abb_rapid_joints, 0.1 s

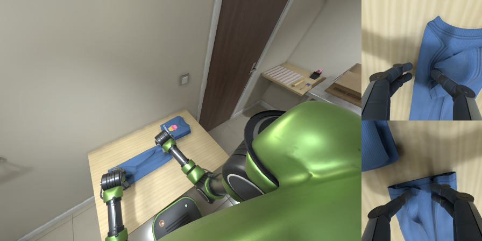R joints -13 1 99 -10 -67 -163, 507 -135 896, -11 0 -99, -99 4 11, 37, tips 0 -27 145, 12 26 147, -12 26 147. L joints -11 -13 114 -11 -68 -163, 423 171 905, -9 0 -100, 99 10 -9, 37, tips 0 28 146, 12 -26 147, -12 -27 147. Torso joints 737. Base. Camera 99 -38 1737, 54 -32 -78, -50 -86 0
T_ROB_R: MoveAbsJ [-13.3,1.3,98.6,-9.8,-67.4,-163.4], vmax, fine, tool0;
T_ROB_R: g_MoveTo 36.6;
T_ROB_R: Set_thumb [0.0,-27.4,145.4];
T_ROB_R: Set_index [11.5,26.2,146.8];
T_ROB_R: Set_middle [-11.5,26.3,146.8];
T_ROB_L: MoveAbsJ [-11.0,-13.0,114.2,-10.6,-67.7,-162.5], vmax, fine, tool0;
T_ROB_L: g_MoveTo 37.3;
T_ROB_L: Set_thumb [0.0,27.9,145.9];
T_ROB_L: Set_index [11.5,-26.4,146.9];
T_ROB_L: Set_middle [-11.5,-26.6,146.8];
Set_torso [737.0];
Set_base [0.0,0.0,0.0];

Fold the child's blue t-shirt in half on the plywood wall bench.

T_ROB_R: MoveAbsJ [-13.4,0.6,99.6,-9.4,-69.1,-163.6], vmax, fine, tool0;
T_ROB_R: g_MoveTo 36.3;
T_ROB_R: Set_thumb [0.0,-26.8,145.3];
T_ROB_R: Set_index [11.5,25.5,146.7];
T_ROB_R: Set_middle [-11.5,26.3,146.7];
T_ROB_L: MoveAbsJ [-11.5,-14.1,115.3,-10.8,-68.7,-162.1], vmax, fine, tool0;
T_ROB_L: g_MoveTo 37.1;
T_ROB_L: Set_thumb [0.0,28.0,145.8];
T_ROB_L: Set_index [11.5,-26.6,146.9];
T_ROB_L: Set_middle [-11.5,-26.7,146.8];
Set_base [-0.1,0.2,0.0];
